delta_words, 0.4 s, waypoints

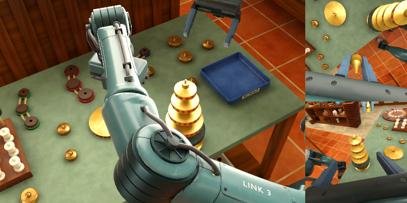R 111 605 715, -37 50 -78, -90 0 43, 99. L -92 601 506, 1 100 0, 92 -1 -39, 27. Base. Camera 891, -4 77 64, 100 5 0

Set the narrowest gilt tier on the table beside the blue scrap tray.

R left 29 down 16 near 62 tipaway 1 close 29 L left 81 up 4 near 48 tipaway 0 close 27 B500500500
